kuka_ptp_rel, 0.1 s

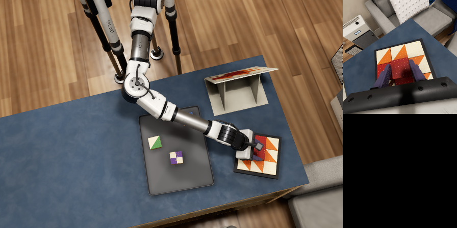R joints 47 89 -108 83 -78 33 -15, 909 34 53, 45 46 -77, 69 -72 -2, 49. Torso joints 669. Base. Camera 1032 -360 1433, -32 14 -94, 58 81 -7

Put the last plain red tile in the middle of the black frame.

PTP_REL {A1 -0.03, A2 -0.25, A3 -0.11, A4 -0.18, A5 -0.05, A6 -0.13, A7 -0.18}
GRIP(37.7)
